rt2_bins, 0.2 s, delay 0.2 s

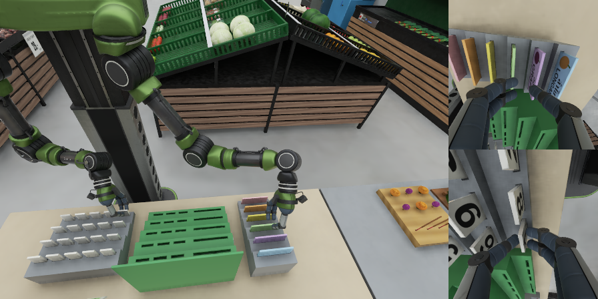R 299 99 885, 16 25 -95, -99 2 -16, 9, tips 0 -14 145, 12 13 146, -12 13 146. L 448 690 1011, 17 -17 -97, 99 4 17, 18, tips 0 18 146, 12 -17 146, -12 -17 146. Base. Camera 763 442 1730, -68 11 -72, 10 99 5

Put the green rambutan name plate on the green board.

0 128 128 128 128 128 128 254 128 127 128 128 129 128 128 129 128 128 127 124 128 128 128 218 128 128 128 128 128 128 128 128 128 128 128 128
